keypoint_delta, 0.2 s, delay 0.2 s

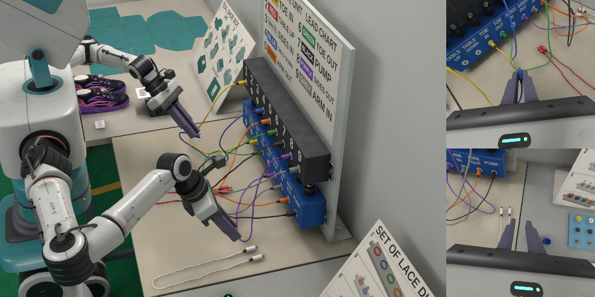R 2 1025 1079, 48 87 13, 26 0 -96, 26. L -115 1074 1581, 59 77 -25, -38 0 -92, 13. Base. Camera 2047, -1 58 81, 100 2 0

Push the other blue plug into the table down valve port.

R500500500500500500500500500 L547487503527499596495499576 B500500500
